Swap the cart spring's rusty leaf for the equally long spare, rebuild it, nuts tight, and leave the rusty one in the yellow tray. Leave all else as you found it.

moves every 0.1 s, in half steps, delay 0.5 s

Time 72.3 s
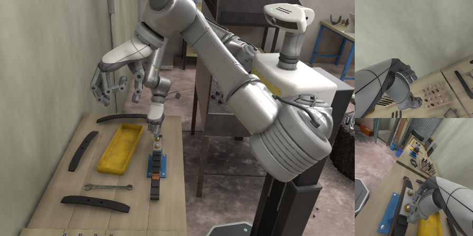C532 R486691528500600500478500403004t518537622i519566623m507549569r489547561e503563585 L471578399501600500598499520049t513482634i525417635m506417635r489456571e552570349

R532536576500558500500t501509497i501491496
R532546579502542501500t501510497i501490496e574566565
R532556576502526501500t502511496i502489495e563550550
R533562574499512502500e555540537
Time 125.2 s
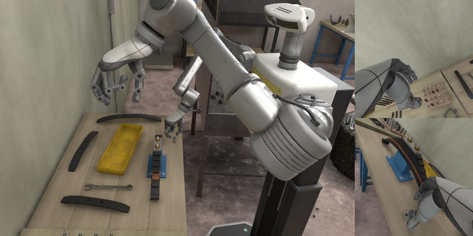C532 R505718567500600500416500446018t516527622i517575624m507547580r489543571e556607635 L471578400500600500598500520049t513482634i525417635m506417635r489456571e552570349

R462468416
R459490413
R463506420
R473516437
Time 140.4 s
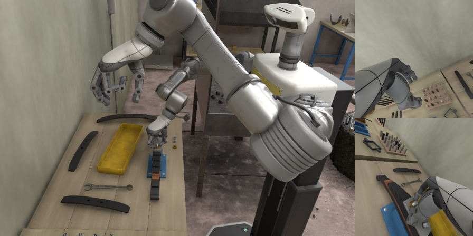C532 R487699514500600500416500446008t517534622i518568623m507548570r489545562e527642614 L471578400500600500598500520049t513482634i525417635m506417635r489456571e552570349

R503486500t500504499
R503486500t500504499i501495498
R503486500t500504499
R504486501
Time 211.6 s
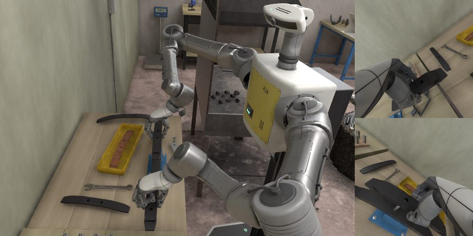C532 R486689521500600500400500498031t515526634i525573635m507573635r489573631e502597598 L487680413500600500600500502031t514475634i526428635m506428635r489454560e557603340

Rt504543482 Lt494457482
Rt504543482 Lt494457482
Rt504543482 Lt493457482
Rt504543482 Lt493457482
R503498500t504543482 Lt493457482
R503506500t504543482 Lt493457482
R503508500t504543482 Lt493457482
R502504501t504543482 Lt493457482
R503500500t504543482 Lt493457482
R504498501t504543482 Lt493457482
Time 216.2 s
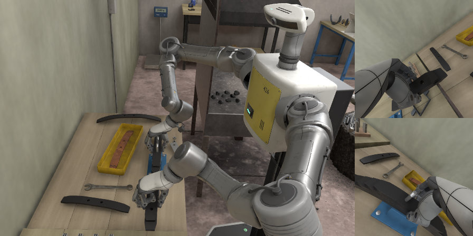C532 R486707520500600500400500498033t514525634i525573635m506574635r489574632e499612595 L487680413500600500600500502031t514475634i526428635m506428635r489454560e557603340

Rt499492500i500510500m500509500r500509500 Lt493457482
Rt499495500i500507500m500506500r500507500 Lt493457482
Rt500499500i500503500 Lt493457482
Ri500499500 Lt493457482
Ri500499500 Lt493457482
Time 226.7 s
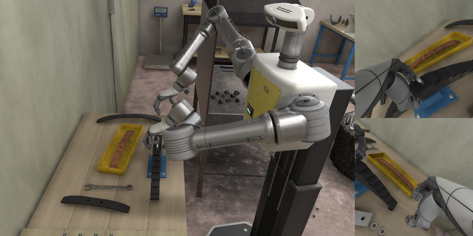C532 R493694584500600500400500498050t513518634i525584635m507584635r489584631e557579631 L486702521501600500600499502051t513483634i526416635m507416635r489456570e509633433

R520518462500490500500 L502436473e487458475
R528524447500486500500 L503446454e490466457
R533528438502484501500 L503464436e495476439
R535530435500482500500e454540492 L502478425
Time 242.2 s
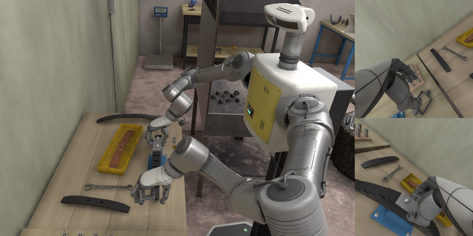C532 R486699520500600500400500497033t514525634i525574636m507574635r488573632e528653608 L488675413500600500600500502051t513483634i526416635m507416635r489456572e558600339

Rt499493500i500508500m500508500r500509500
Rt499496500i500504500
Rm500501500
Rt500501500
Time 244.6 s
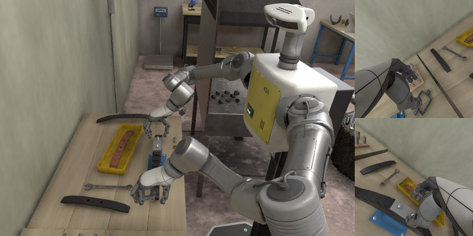C532 R486686520500600500400500498050t513518634i525584636m507584636r488585632e523649607 L488675413500600500600500502051t513483634i526416635m507416635r489456572e558600339

Rt497477498i494522498m500470454r500461453
Rt497482497i494515497m501485460r502477449
Rm501494476r501493466
Ri498502499r500499489
Rm500500497r500500496
Rt501505501i500498501
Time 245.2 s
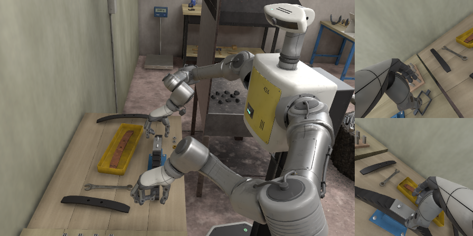C532 R486686520500600500400500498056t511507636i522597637m506563621r487567624e523649607 L488675413500600500600500502051t513483634i526416635m507416635r489456572e558600339

R509502508500496500500t501508501i500497501
R517506517500492500500t502511501i500494500
R532512536500482500500t502511500i500491500
R547518552499472502500t502511499i500490499
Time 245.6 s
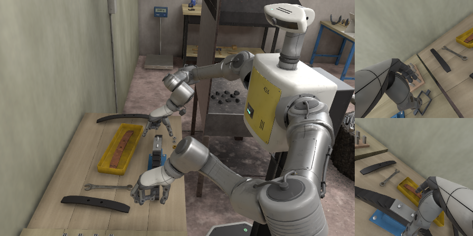C532 R486686520500600500400500498074t509489633i516612634m506547581r489543574e523649607 L488675413500600500600500502051t513483634i526416635m507416635r489456572e558600339

R560524565499466502500t502510496i500490498
R566532574500462500500t502510493i500489495
R567546572498462499500t503510490i500489492
R561558564498464499500t502510492i500490490
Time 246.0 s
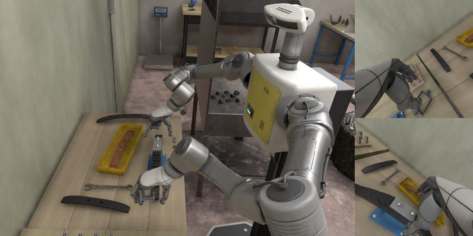C532 R488687522500600500400500495064t510497634i516607636m506547580r489543572e525647609 L488675413500600500600500502051t513483634i526416635m507416635r489456572e558600339

R550570555500470500500t502510495i500491493
R540578546500476500500t502508498i501490496
R532576533498482499500i500496499
R521566521498490499500i500496500
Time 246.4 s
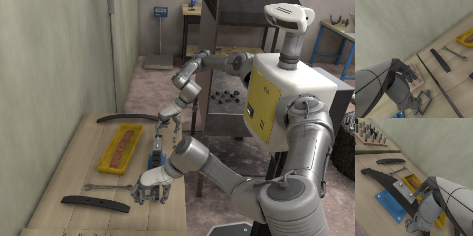C532 R499693535499600501404500472043t512511630i516593633m506547580r489543572e543631627 L488675413500600500600500502051t513483634i526416635m507416635r489456572e558600339

R512548511500496500500t500502500i500497500
R506530502t499495502i501496499r500500499
R503512500t500508498i502485496m500500498r500500497
R501502498t500502500i500499500m501500500r501500500
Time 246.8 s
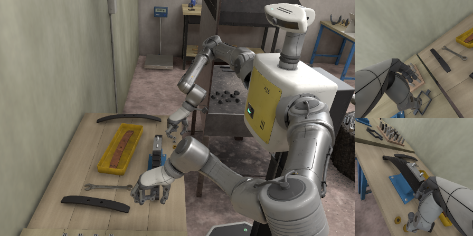C532 R510707547499600500413500450024t515523622i517580624m506547580r489543572e556618634 L488675413500600500600500502051t513483634i526416635m507416635r489456572e558600339

Rt501510498i501495499m500500499r500500499
Rt500499500i499507502m500500502r500500501
hold
Ri499504501m500500501r500500501
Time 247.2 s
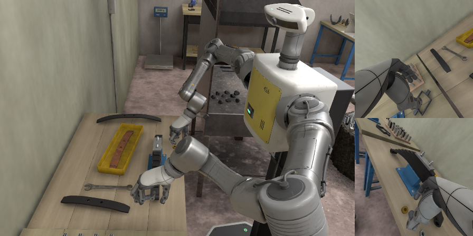C532 R512719550500600500416500446020t515525623i517575623m506547580r489543572e559623634 L488675413500600500600500502051t513483634i526416635m507416635r489456572e558600339

R503500500
R500508500
R500518500
R498528499
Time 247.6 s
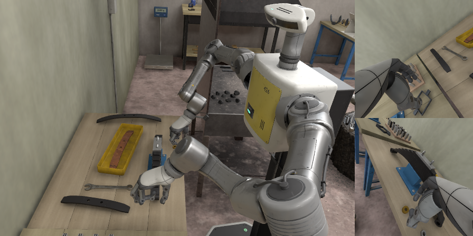C532 R512719550500600500416500446011t516531622i518570622m507547579r489543570e559623634 L488675413500600500600500502051t513483634i526416635m507416635r489456572e558600339

R498536499
R498536499
R498530499
R500526500
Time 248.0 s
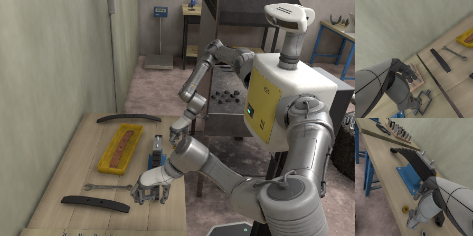C532 R512720550500600500416500446017t516528622i517574623m507547580r489543571e559624634 L488675413500600500600500502051t513483634i526416635m507416635r489456572e558600339

R503524500
R503518500
R501512498
R501506498
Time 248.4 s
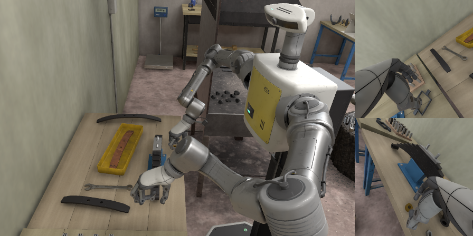C532 R511727550500600500416500446017t516528622i517574623m507547580r489543571e560630633 L488675413500600500600500502051t513483634i526416635m507416635r489456572e558600339

Ri500501501
Rt500503500i500498501
Rt500504500i500497501
hold
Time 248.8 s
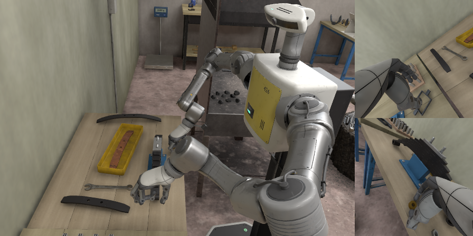C532 R511733550500600500416500446017t516528622i517574623m507547580r489543571e561635632 L488675413500600500600500502051t513483634i526416635m507416635r489456572e558600339

Rt500504501i500497501
Rt500504501i500497501
Ri500497501
Rt501505500i501496501
Rt501505500
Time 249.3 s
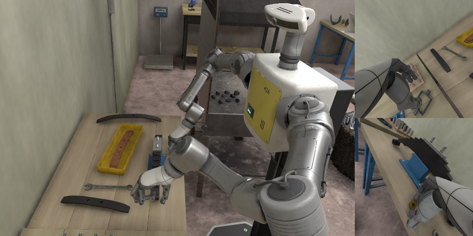C532 R511733550499600500416499446014t516529622i518572623m507547580r489543571e561635632 L488675413500600500600500502051t513483634i526416635m507416635r489456572e558600339

Rt500501500i500499500
Rt500503499i500497499m500500498r500500498
Rt500504498i500496498m500500496r500500497
Rr500500497
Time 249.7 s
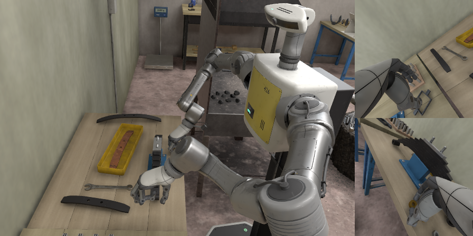C532 R511733549499600499416499446009t517533622i518570623m507547580r489543571e561635632 L488675413500600500600500502051t513483634i526416635m507416635r489456572e558600339

Rt500504499m500500497r500500497
R504500501m500500497r500500497
R504498501
R504494501t500504499m500500497r500501497
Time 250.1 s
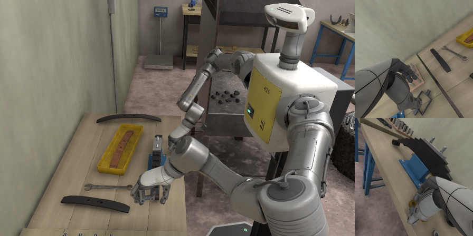C532 R511733549499600499416499446007t517535622i518570623m507547580r489543571e561635632 L488675413500600500600500502051t513483634i526416635m507416635r489456572e558600339

R503490500t500504499i501495499m500500497r500501497
R501486498
R501488498t500504499m500501497r500501498
hold
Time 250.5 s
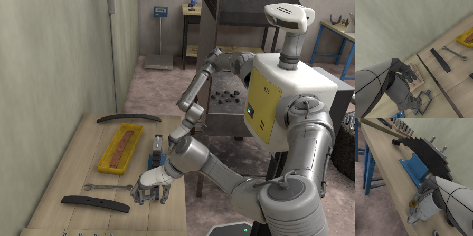C532 R511733550500600500416499446007t517535622i518570622m507547575r489543567e561635632 L488675413500600500600500502051t513483634i526416635m507416635r489456572e558600339

hold
hold
hold
hold
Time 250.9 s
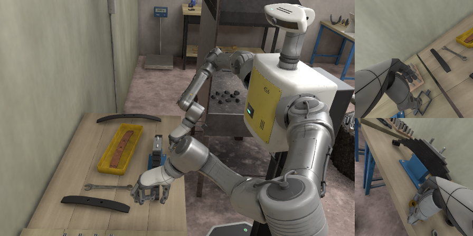C532 R511731550500600500416500446007t517535622i518569623m507547572r489544563e560634632 L488675413500600500600500502051t513483634i526416635m507416635r489456572e558600339

R503492500
R503484500
R501476498
R500468497
R497456492
R492444488
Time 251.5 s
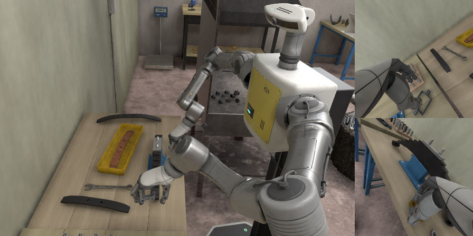C532 R511731550500600500416500446007t517535622i518569623m507548570r489545562e560633632 L488675413500600500600500502051t513483634i526416635m507416635r489456572e558600339

R486426480
R483414474
R478410465
R472412457
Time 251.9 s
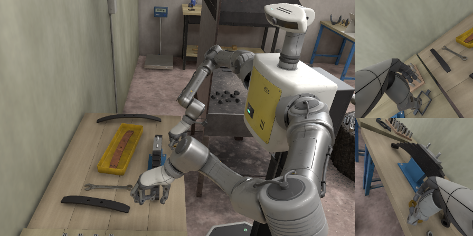C532 R511726549500600500416500446007t517535622i518569623m507548570r489545562e560630633 L488675413500600500600500502051t513483634i526416635m507416635r489456572e558600339

R464422444
R456432435
R450448427
R447460421
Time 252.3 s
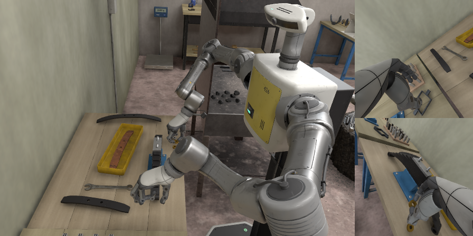C532 R508711546500600500416500446007t517535622i518569623m507548570r489545562e555621633 L488675413500600500600500502051t513483634i526416635m507416635r489456572e558600339

R451470425
R456478435
R468492451
R482504469
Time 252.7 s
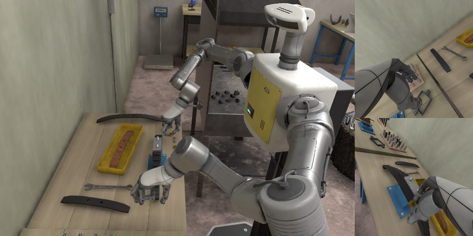C532 R500694534500600500416500446007t517535622i518569623m507548570r489545562e544622629 L488675413500600500600500502051t513483634i526416635m507416635r489456572e558600339

R492512485
R498512496
R503508500
hold
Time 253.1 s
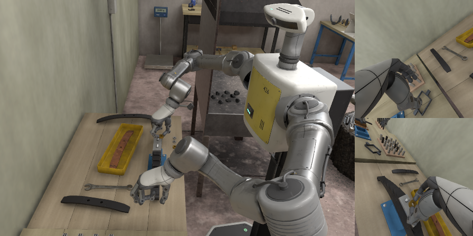C532 R489688519500600500416500446007t517535622i518569623m507548570r489545562e528633618 L488675413500600500600500502051t513483634i526416635m507416635r489456572e558600339

R502500501
hold
hold
hold
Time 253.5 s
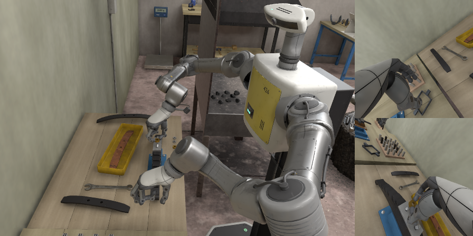C532 R486690514500600500416500446007t517535622i518569623m507548570r489545562e525638614 L488675413500600500600500502051t513483634i526416635m507416635r489456572e558600339

R503506500
R502514501
R502516501
R503514500
R503512500e504514495
R502512501e504514495
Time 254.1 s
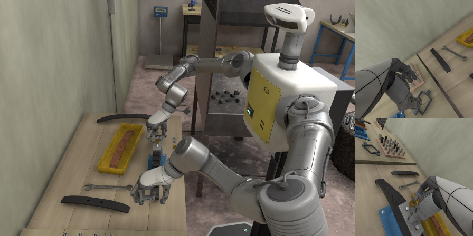C532 R486691514500600500416500446007t517535622i518569623m507548570r489545562e525638614 L488675413500600500600500502051t513483634i526416635m507416635r489456572e558600339

R500512500e503512497
R501512498
R501510498
R503510500
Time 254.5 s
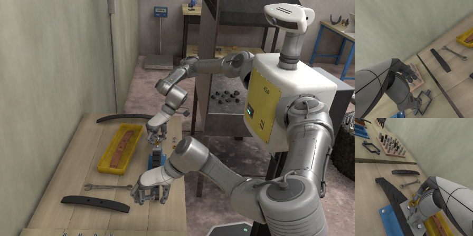C532 R486694514500600500416500446007t517535622i518569623m507548570r489545562e526640614 L488675413500600500600500502051t513483634i526416635m507416635r489456572e558600339

R503506500
hold
hold
hold
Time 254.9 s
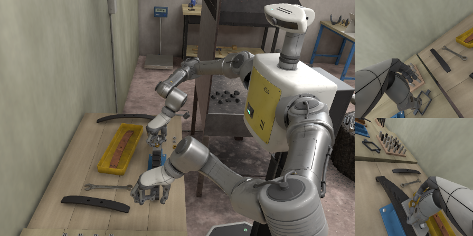C532 R486697514500600500416500446007t517535622i518568623m507548570r489545562e527642614 L488675413500600500600500502051t513483634i526416635m507416635r489456572e558600339

Rt500503499i500498499
R500498500t500499500i500499500
Ri500501500
Rt500499500
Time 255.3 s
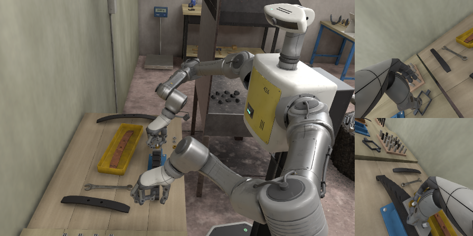C532 R486699514500600500416500446007t517535622i518569623m507548570r489545562e527643614 L488675413500600500600500502051t513483634i526416635m507416635r489456572e558600339

Ri500502500
Rt500499500
Rt499496500i499503500
Ri500502500
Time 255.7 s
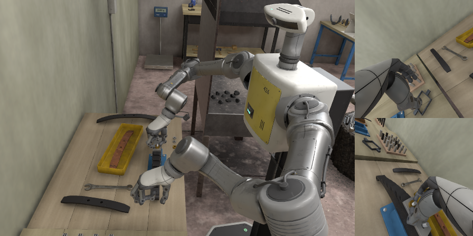C532 R486698514500600500416500446008t517534622i518569623m507548570r489545562e527643614 L488675413500600500600500502051t513483634i526416635m507416635r489456572e558600339

Rm500500502r500500501
Rt500498500i500501500m500499506r500499505
Rm500500507r500499506
Rm500500506r500499506
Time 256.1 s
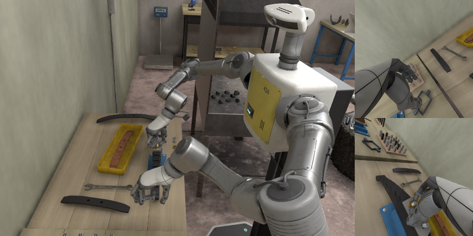C532 R486698514500600500416500446011t517533622i518570623m507548570r489545562e527643614 L488675413500600500600500502051t513483634i526416635m507416635r489456572e558600339

Rm500500505r500499504
hold
Rr500500502
R503494500t500499500i500501501m500500501
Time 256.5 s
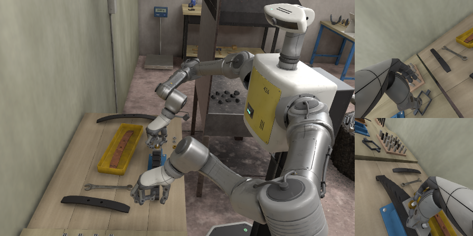C532 R486698514500600500416500446015t516529622i518572623m507548572r489545564e527643614 L488675413500600500600500502051t513483634i526416635m507416635r489456572e558600339

R503486500
R503472503
R505460507
R511458515
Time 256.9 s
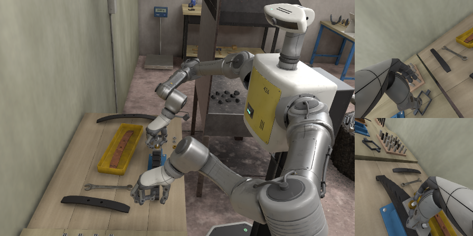C532 R486698514500600500416500446016t516528622i518573623m507547579r489543570e527643614 L488675413500600500600500502051t513483634i526416635m507416635r489456572e558600339

R519464530
R526474549
R537490567
R542504579
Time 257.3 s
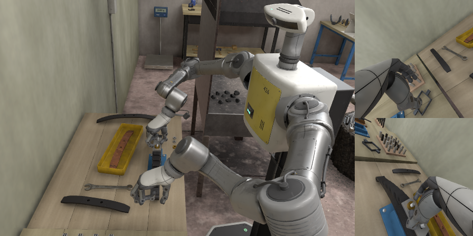C532 R486695514500600500416500446017t516527622i518574624m507547580r489544571e527641614 L488675413500600500600500502051t513483634i526416635m507416635r489456572e558600339

R544516584
R544528581
R539542574
R537554570
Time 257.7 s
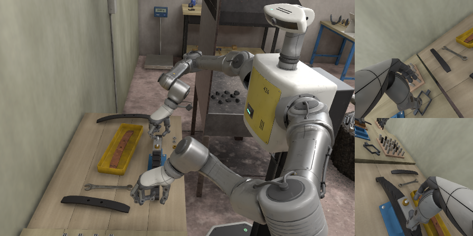C532 R489688521500600500416500446017t516527622i518574624m507547580r489544571e531632620 L488675413500600500600500502051t513483634i526416635m507416635r489456572e558600339

R534564567
R532566560
R531564556
R529560546
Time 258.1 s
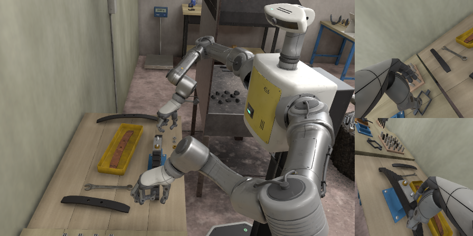C532 R498691538499600500416499446017t516527622i518574624m507547580r489544571e547615631 L488675413500600500600500502051t513483634i526416635m507416635r489456572e558600339

R519554533
R511542518
R506528505
R504516501
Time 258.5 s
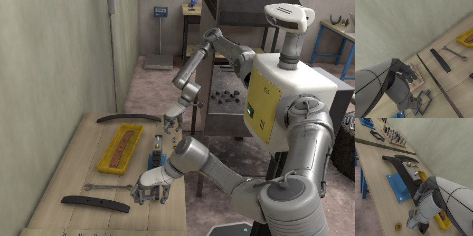C532 R505705552500600499416500446017t516527622i518574624m507547580r489544571e556608635 L488675413500600500600500502051t513483634i526416635m507416635r489456572e558600339

R503506500
hold
hold
R500506497
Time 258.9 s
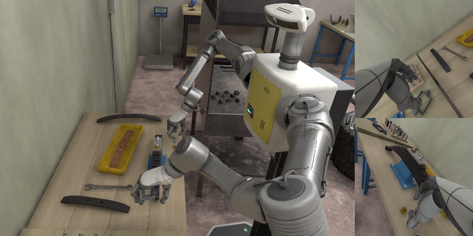C532 R509716560500600499416500446017t516527622i518574624m507547580r489544571e560612636 L488675413500600500600500502051t513483634i526416635m507416635r489456572e558600339

R498518496
R497530497
R497536497
R498536499
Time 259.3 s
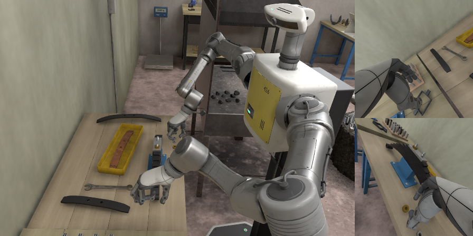C532 R509719561500600500416500446017t516527622i518574624m507547580r489544571e561614636 L488675413500600500600500502051t513483634i526416635m507416635r489456572e558600339

R501532498
R501526498
R501522498
R501518498
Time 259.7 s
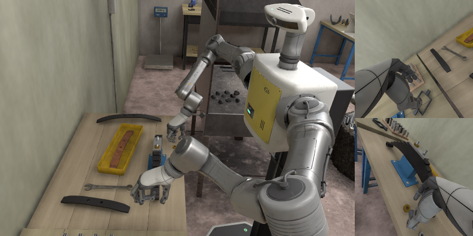C532 R509723560500600500416500446017t516527622i518574624m507547580r489544571e560618635 L488675413500600500600500502051t513483634i526416635m507416635r489456572e558600339

R501512498
hold
R503504500i499501500
Rt500502500i499499500
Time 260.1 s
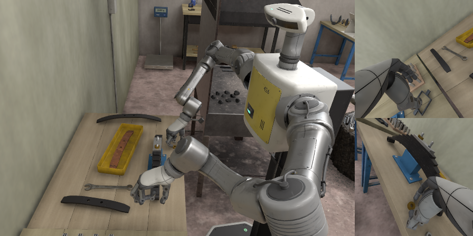C532 R508730560500600500416500446017t516527622i518574624m507547580r489544571e561625634 L488675413500600500600500502051t513483634i526416635m507416635r489456572e558600339

Rt501505500i500496501
hold
Rt501505500
Rt501505500i501495500
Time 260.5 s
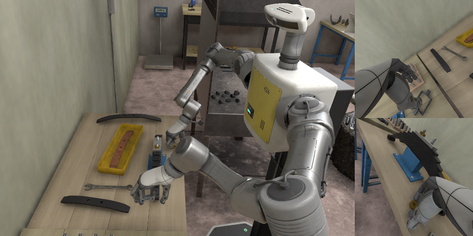C532 R508733560500600500416499446017t516527622i518573623m507547580r489544571e561628634 L488675413500600500600500502051t513483634i526416635m507416635r489456572e558600339

Rt501505500
R506504502t501505500i501496500
Rt500501500i500499500
Rt500504499i500496499m500500497r500500497
hold
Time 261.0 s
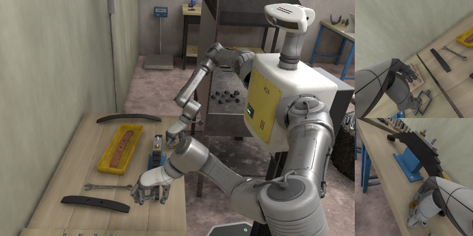C532 R507733559499600499416499446011t517532622i518571623m507547580r489544571e561628634 L488675413500600500600500502051t513483634i526416635m507416635r489456572e558600339

Ri500495499m500500496r500500497
Rt500504499i501495499m500500497r500500497
hold
R503502503t500504499m500500497r500500497
